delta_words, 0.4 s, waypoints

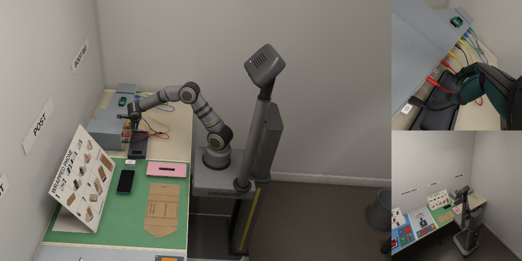R -251 1219 1414, -10 98 -15, 12 17 98, 28, tips 13 18 104, 20 59 105, 5 59 105. Base. Camera 1314, 5 65 76, 100 -8 0

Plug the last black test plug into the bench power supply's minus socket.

R left 34 down 42 away 2 tipnear 1 ccw 4 tipright 5 open 1t500500500i500501500m500500500 B500500500
